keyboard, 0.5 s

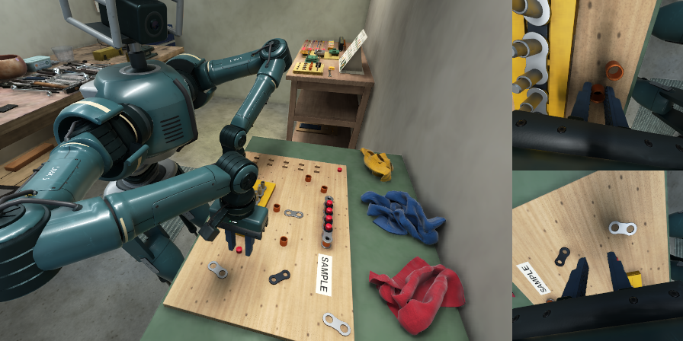R -30 481 366, 1 100 0, -94 1 35, 30. L -62 567 645, 0 100 0, -94 0 35, 20. Base. Camera 1444, 1 59 81, 100 -1 0

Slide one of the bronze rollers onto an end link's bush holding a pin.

L> d7 r31 s1 x20
